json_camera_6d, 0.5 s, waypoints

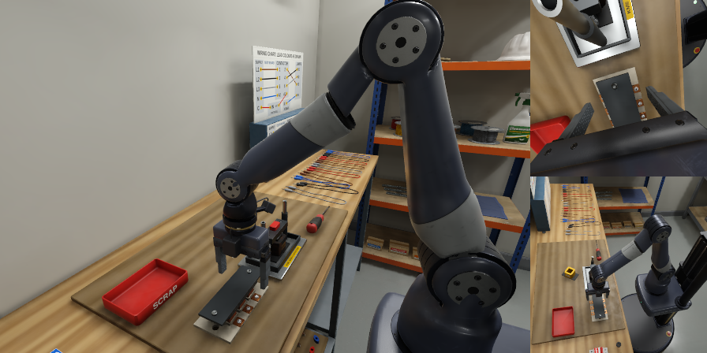R -50 217 616, 1 93 36, 89 16 -43, 98. Base. Camera 489, -1 -93 -36
{"arm": {"position": [-0.050, 0.217, 0.616], "rotation": [0.460, -0.319, 0.829, 0.888, 0.158, -0.432], "gripper": 0.098}, "base": [0.000, 0.000, 0.000]}

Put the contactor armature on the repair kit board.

{"arm": {"position": [0.026, 0.102, 0.729], "rotation": [0.457, -0.318, 0.831, 0.890, 0.156, -0.429], "gripper": 0.052}, "base": [0.000, 0.000, 0.000]}
